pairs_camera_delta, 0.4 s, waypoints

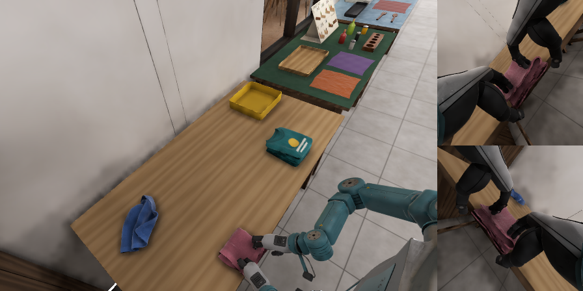R 173 389 831, -14 59 80, -93 -35 10, 55, tips 15 12 125, 21 82 126, 4 82 126. L 111 454 781, -7 51 86, 55 73 -39, 55, tips 15 -12 124, 22 -82 125, 4 -82 125. Base. Camera 1719, -7 -66 -75

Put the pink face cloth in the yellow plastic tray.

R: position x=-2 y=+2 z=+3 rotation rx=+8.9 ry=-8.1 rz=+7.1 grip=+8 thumb thumb_x=+0 thumb_y=-4 thumb_z=+0 index index_x=+0 index_y=+4 index_z=+0 middle middle_x=+0 middle_y=+4 middle_z=+0 | L: position x=-3 y=+1 z=+3 rotation rx=+8.5 ry=-9.6 rz=+6.9 grip=+8 thumb thumb_x=+0 thumb_y=+4 thumb_z=+0 index index_x=+0 index_y=-4 index_z=+0 middle middle_x=+0 middle_y=-4 middle_z=+0
